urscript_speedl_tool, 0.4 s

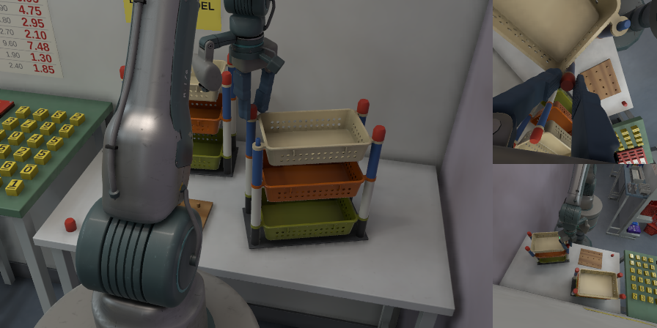R 7 561 958, 0 100 0, -84 0 -55, 24. Base. Camera 849, 1 59 81, 100 -1 0

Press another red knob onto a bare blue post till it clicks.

speedl(in_tool([0.001, 0.003, -0.002, 0.00, 0.00, 0.00]), a=5)
rq_move(152)
set_base([0.000, 0.000, 0.000])
